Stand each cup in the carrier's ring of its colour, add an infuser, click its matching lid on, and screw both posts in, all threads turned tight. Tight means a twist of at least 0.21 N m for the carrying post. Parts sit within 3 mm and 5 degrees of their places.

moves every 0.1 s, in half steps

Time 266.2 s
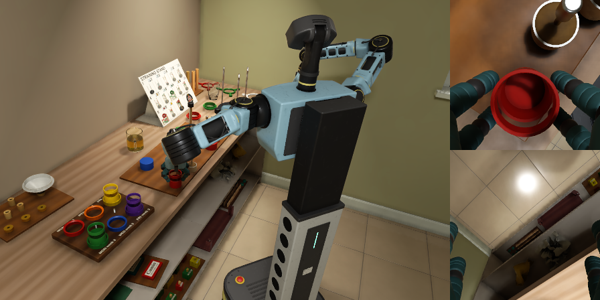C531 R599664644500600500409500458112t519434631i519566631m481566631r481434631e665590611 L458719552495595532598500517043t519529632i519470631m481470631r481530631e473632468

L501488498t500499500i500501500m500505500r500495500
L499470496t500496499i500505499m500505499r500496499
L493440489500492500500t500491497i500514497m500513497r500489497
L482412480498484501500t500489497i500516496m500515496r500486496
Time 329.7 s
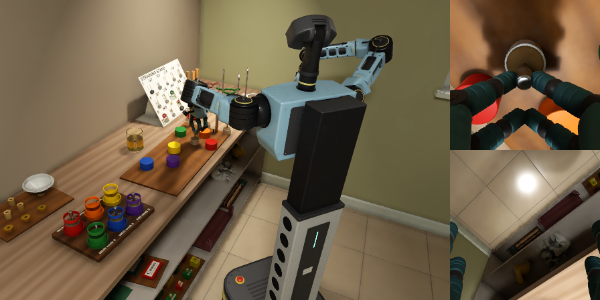C531 R599664644500600500409500458112t519434631i519566631m481566631r481434631e665591610 L477711643500600500443500582008t519511630i519487630m481494627r481506627e475632570

L483410469t500487495m500511495r500489495e464442466
L469398446e445434444
L455400421e435432422
L441420398t500488495i500519492m500509496r500490496
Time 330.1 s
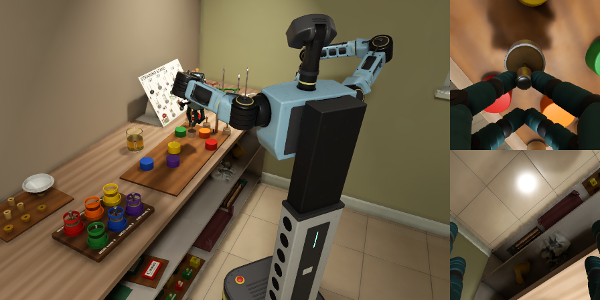C531 R599664644500600500409500458112t519434631i519566631m481566631r481434631e665590610 L473698638500600500443499582008t519511630i519487631m481494627r481506628e468623563

L433442384t500489495i500517492m500508496r500492496
L426464375t500490496i500516493m500507497r500493497
L425480371t500491497i500515494m500505498r500495498
L422490368t500492497i500514494
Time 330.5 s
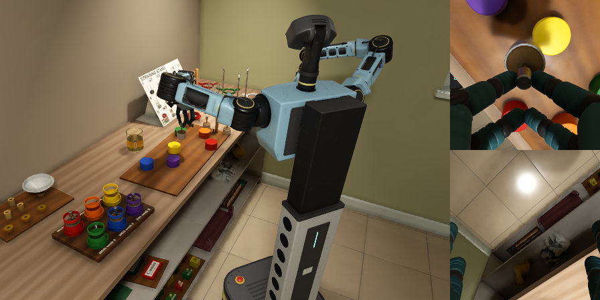C531 R599664644500600500409500458112t519434631i519566631m481566631r481434631e665591610 L461690617500600501443499582009t519511631i519487631m481494628r481506628e457618544

L424496367i500513495m500504498r500496498
L424498367t500493497i500512495m500503498r500497498
L424500367i500511496m500502499r500498499
L424500367i500510496
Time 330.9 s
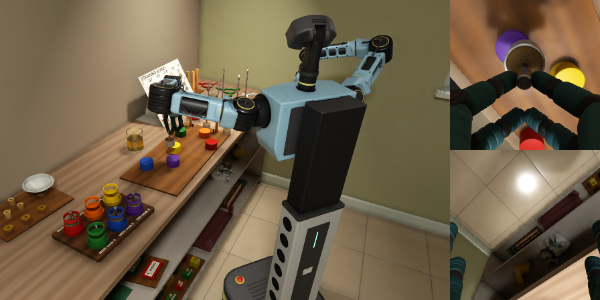C531 R599664644500600500409500458112t519434631i519566631m481566631r481434631e665591610 L451689599500600501443499582009t519512631i519487631m481493628r481506628e451620523

L423500370i500511496
L425500369m500503499r500497499
L425500369
L424500367
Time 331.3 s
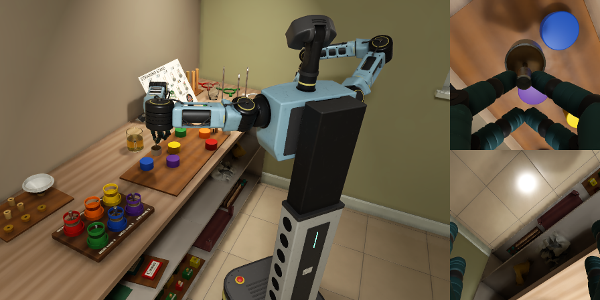C531 R599664644500600500409500458112t519434631i519566631m481566631r481434631e665591610 L437689577500600501443500582009t519511631i519487631m481493628r481506628e452625504

L424500367
L424502367
L422500368e538542419
L422500368
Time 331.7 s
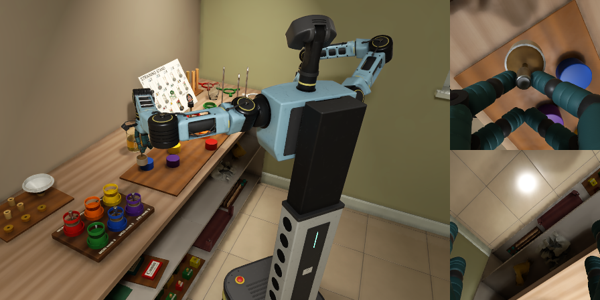C531 R599664644500600500409500458112t519434631i519566631m481566631r481434631e665591610 L425689557500600501443499582009t519511631i519487631m481493628r481506628e457632489

L424500367
L424500367
L424500367
L424500367t500494498m500502499r500498499e526518466
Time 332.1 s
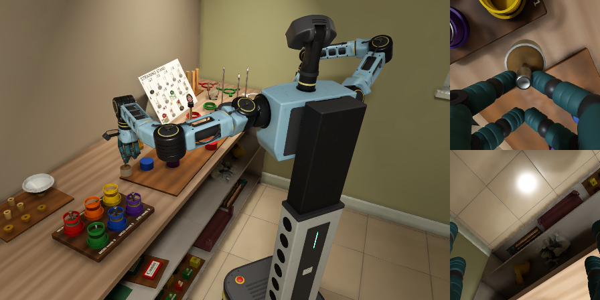C531 R599664644500600500409500458112t519434631i519566631m481566631r481434631e665591611 L415690539500600501443499582009t519511631i519487631m481493628r481506628e463637480

L424500367e522514473
L424500367e518514481
L425502369
L428504373
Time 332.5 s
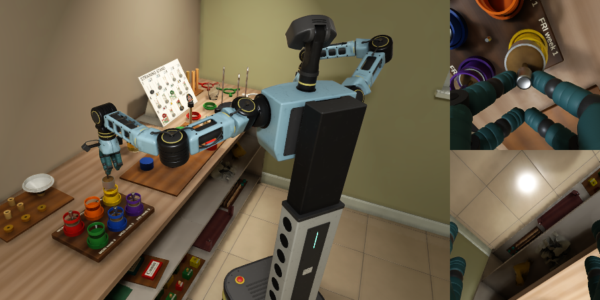C531 R598664644500600500409500458112t519434631i519566631m481566631r481434631e665591611 L402690517501600501443500582009t519512631i519487631m481493628r481507628e466639476

L432506380t500494498i500510496r500499499
L446508403
L462508430m500501500
L480506458
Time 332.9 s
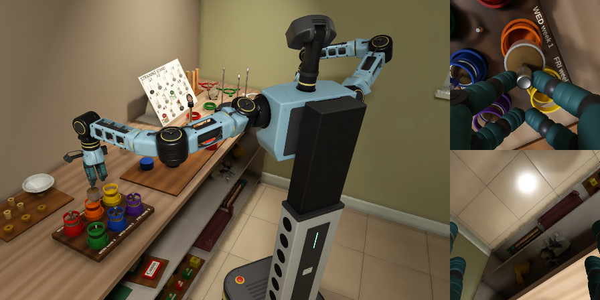C531 R598663644500600500409500458112t519434631i519566631m481566631r481434631e665591611 L394691504501600501443500582009t519512631i519487631m481493628r481507628e465637477

hold
hold
L501498496
hold
hold
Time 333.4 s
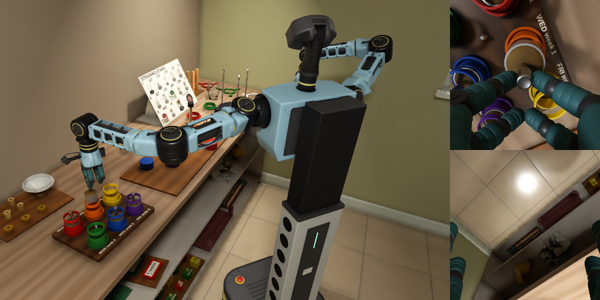C531 R599664644500600500409500458112t519434631i519566631m481566631r481434631e665591611 L392692501500600500443500582009t519512631i519487631m481493629r481507628e465637477

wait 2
L504498501
hold
L504496501
hold
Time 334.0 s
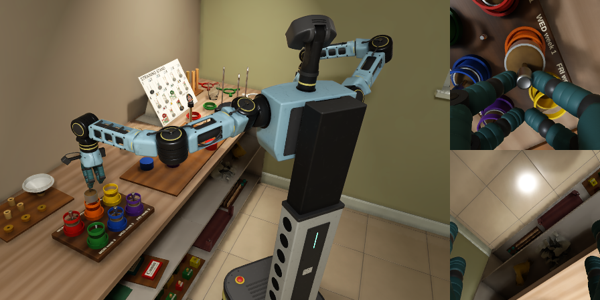C531 R598664644500600500409500458112t519434631i519566631m481566631r481434631e665591611 L392692501500600500443500582009t519512631i519487631m481493629r481507628e465637477

hold
L504498499
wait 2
L504504499
L502512499
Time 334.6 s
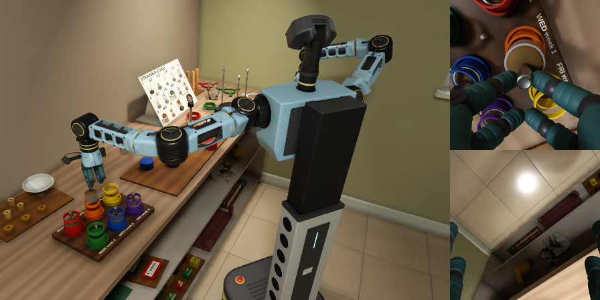C531 R598664644500600500409500458112t519434631i519566631m481566631r481434631e665591611 L393692501500600500443500582009t519512631i519487631m481493629r481507628e465637477

L502520499e501506502
L502528499e497512505
L502544499
L504560499
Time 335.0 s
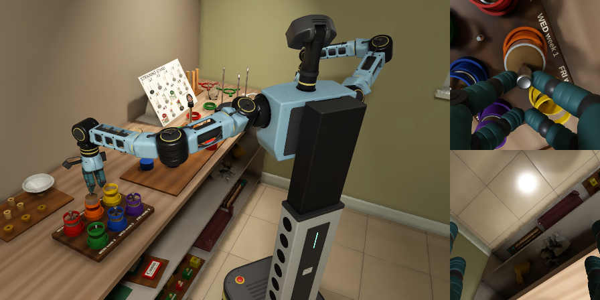C531 R598663644500600500409500458112t519434631i519566631m481566631r481434631e665590611 L393697501500600500443500582009t519512631i519487631m481493629r481507628e465638477

L504566499
L504560499
L502544499
L502530499
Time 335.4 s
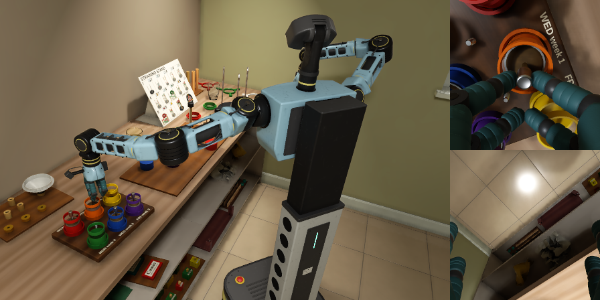C531 R598664644500600500409500458112t519434631i519566631m481566631r481434631e665590611 L393707501500600500443500582009t519512631i519487631m481493629r481507628e465639478

hold
hold
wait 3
L502498499t500497499i500505498r500499500
L502494499t500500501i500499500m500499500r500499500
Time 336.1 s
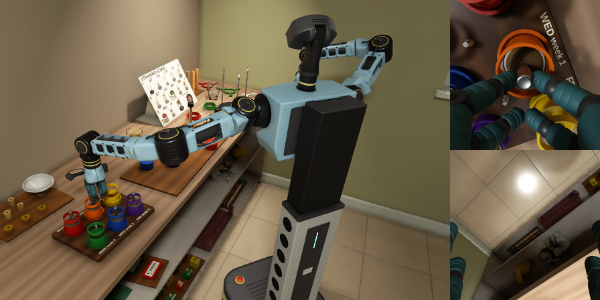C531 R599664644500600500409500458112t519434631i519566631m481566631r481434631e665590611 L393708501500600500443500582009t519512631i519487631m481493629r481507628e465639478

L507488509t500502500i500498500m500498500r500502500
L510482522t500504500i500496500m500496500r500504500
L523478552t500511499i500490500m500489501r500512501
L533478584t500522500i500479500m500476502r500525503e495502505
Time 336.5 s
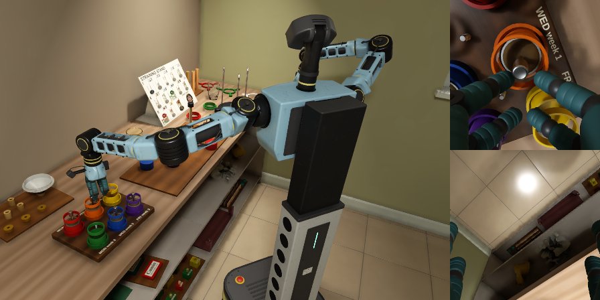C531 R598664644500600500409500458112t519434631i519566631m481566631r481434631e665590611 L393707503500600500443500582016t519515631i519483631m481490629r481510628e465639478

L543480611t500526500i500475500m500469502r500531502
L548486628
L551490633m500485500r500514500
L552494637r500507500
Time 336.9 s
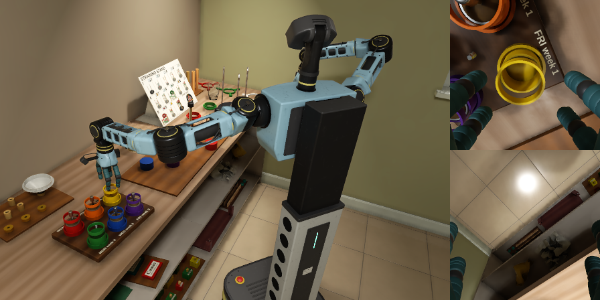C531 R598664644500600500409500458112t519434631i519566631m481566631r481434631e665590611 L399704520499600499443500582066t519542631i519459631m481461631r481539631e463638480

L554496637
L552496637t500501500
L555498638
L553498639
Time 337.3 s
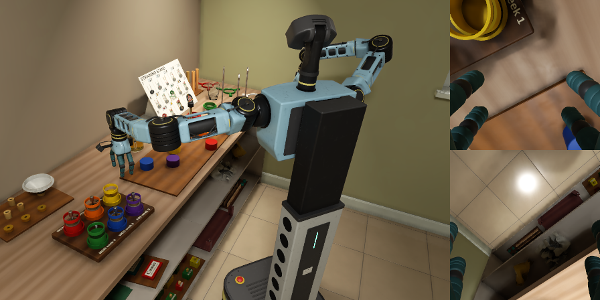C531 R599664644500600500409500458112t519434631i519566631m481566631r481434631e665590611 L407704544499600499443500582071t519543631i519457631m481457631r481543631e458633488

L555502638
L553506639
Re500500500 L552516637e475480604
L551528633
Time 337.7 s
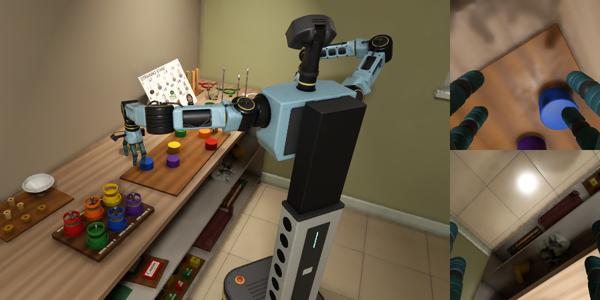C531 R599664644500600500409500458112t519434631i519566631m481566631r481434631e665590611 L414704563500600499443501582071t519544631i519457631m481457631r481543631e452627503

L547548620
L540564601
L527566569
L517556539
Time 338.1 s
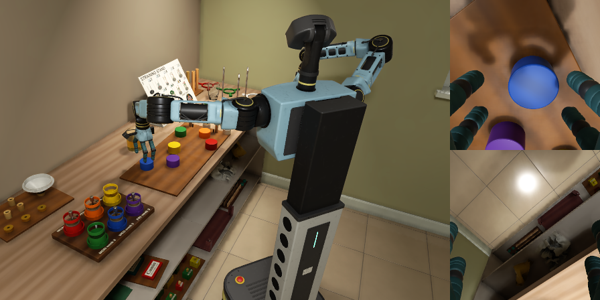C531 R599664644500600500409500458112t519434631i519566631m481566631r481434631e665590610 L421713583500600499443501582071t519544631i519457631m481457631r481543631e451628519

L509536516
L503518503
hold
hold
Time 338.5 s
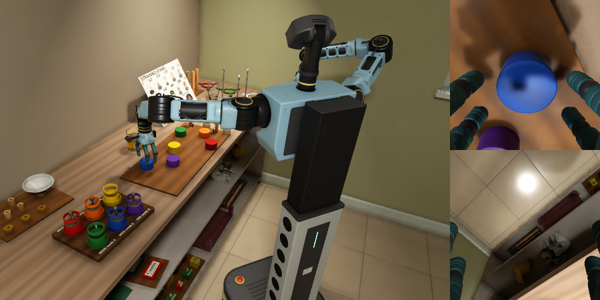C531 R599664644500600500409500458112t519434631i519566631m481566631r481434631e665590610 L422718585500600500443500582071t519544631i519457631m481457631r481543631e451630522

hold
L500512500t500496500i500505500m500505500r500495500
L500524500
L500534500t500496500m500505500r500495500
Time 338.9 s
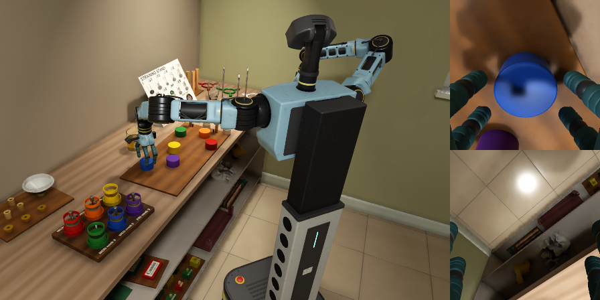C531 R599664644500600500409500458112t519434631i519566631m481566631r481434631e665590610 L421720585500600500443500582064t519540631i519461631m481460631r481540631e451630523

L500534500t500495500i500505500m500505500r500495500
L502526499502500499500i500505500m500505500r500495500
Lt500495500i500505500m500505500r500495500
L502506499t500495500i500505500m500505500r500495500
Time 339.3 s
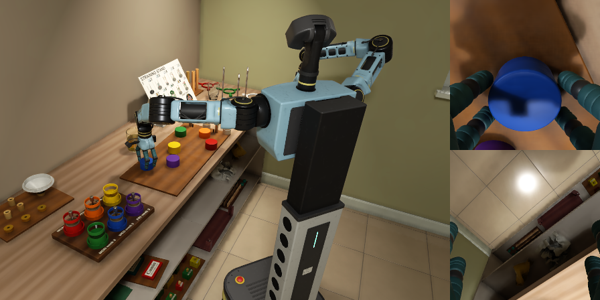C531 R599664644500600500409500458112t519434631i519566631m481566631r481434631e665590610 L421724585500600500443500582055t519536631i519465631m481465631r481535631e451632525

L501498498t500495500i500505500m500505500r500495500
L501486498t500495500i500505500m500505500r500495500
L501468496t500500499i500500499m500501500r500495500
L501438489t500495499i500508499m500507499r500493499
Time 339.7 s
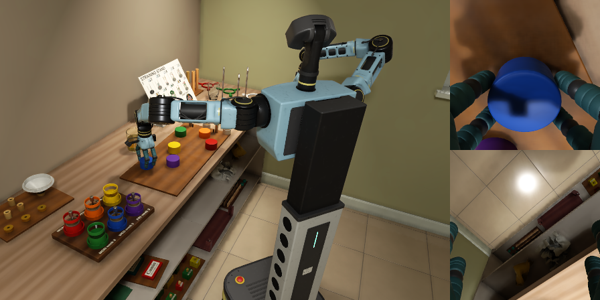C531 R599664644500600500409500458112t519434631i519566631m481566631r481434631e665590610 L421722585500600501443500582050t519533631i519466631m481468631r481531631e451632524

L500410479t500485497i500523495m500522495r500479495
L499390457t500477494i500535488m500534488r500467488
L495386435t500476493i500537486m500536486r500465486
L494398408
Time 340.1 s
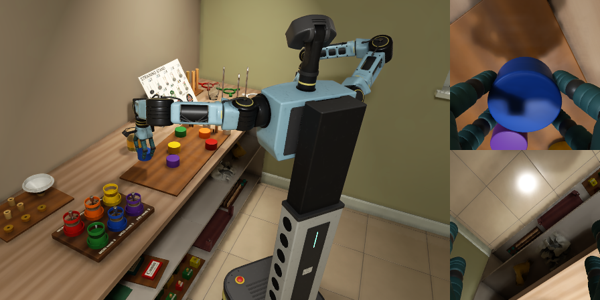C531 R599664644500600500409500458112t519434631i519566631m481566631r481434631e665590610 L421706579500600501443499582045t520530631i519469631m481471631r481529631e451628513

L492416388t499477493
L490440372
L489460362
L489478356e548536387
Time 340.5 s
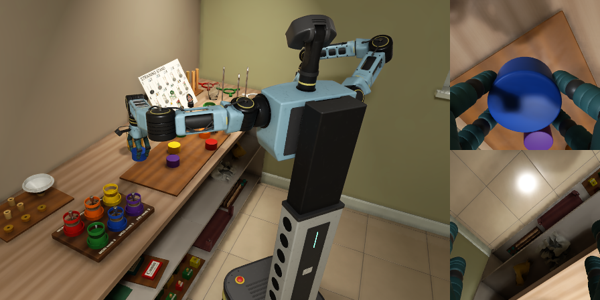C531 R599664644500600500409500458112t519434631i519566631m481566631r481434631e665590610 L419697559500600501443499582045t519530631i519469631m481471631r481529631e455629495

L489490354
L490498351
L490500351
L490500351e565534420
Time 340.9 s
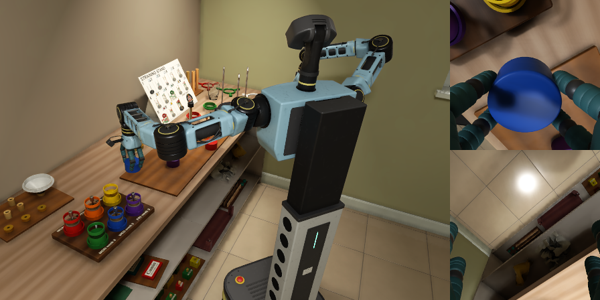C531 R599664644500600500409500458112t519434631i519566631m481566631r481434631e665590611 L417696537500600501443499582045t519530631i519469631m481471631r481529631e464635478

L488500352
L488500352
L488500352
L490500351e559512451
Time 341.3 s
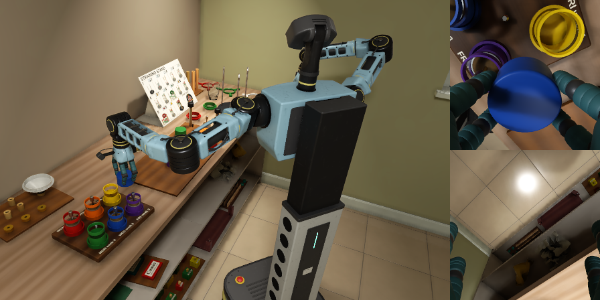C531 R599664644500600500409500458112t519434631i519566631m481566631r481434631e665590611 L415696517500600501443499582045t519530631i519469631m481471631r481529631e474639467

L491502353e555510458
L490504358e549510466
L491506368e542504472
L494508394e528504482
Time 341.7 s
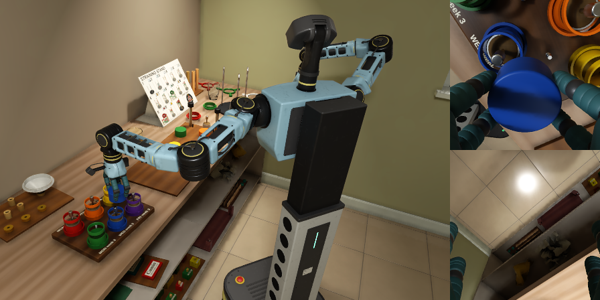C531 R599663644500600500409500458112t519434631i519566631m481566631r481434631e665590611 L414697495500600501443499582045t519530631i519469631m481471631r481529631e482640461

L496508424
L499506457
hold
hold
